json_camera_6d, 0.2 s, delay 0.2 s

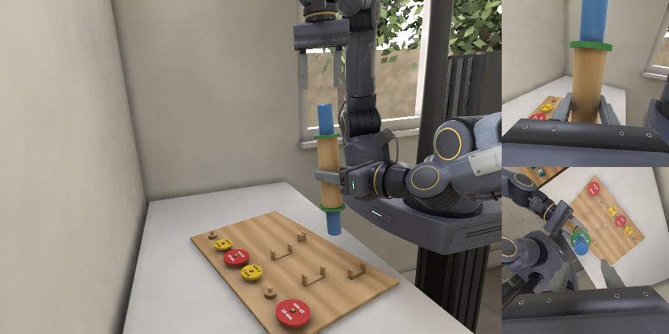R 154 -187 656, 7 96 26, -98 2 18, 56. L 177 14 681, -59 -8 80, 80 -21 56, 44. Base. Camera 438, -7 -96 -27
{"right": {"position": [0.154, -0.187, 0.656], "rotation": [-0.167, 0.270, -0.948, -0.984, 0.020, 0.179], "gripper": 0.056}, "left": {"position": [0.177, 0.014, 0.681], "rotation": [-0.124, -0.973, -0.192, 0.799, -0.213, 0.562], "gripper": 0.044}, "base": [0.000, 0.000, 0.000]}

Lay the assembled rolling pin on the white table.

{"right": {"position": [0.116, -0.218, 0.734], "rotation": [-0.168, 0.273, -0.947, -0.984, 0.019, 0.180], "gripper": 0.056}, "left": {"position": [0.150, 0.007, 0.738], "rotation": [-0.184, -0.983, 0.017, 0.916, -0.165, 0.366], "gripper": 0.035}, "base": [0.000, 0.000, 0.000]}
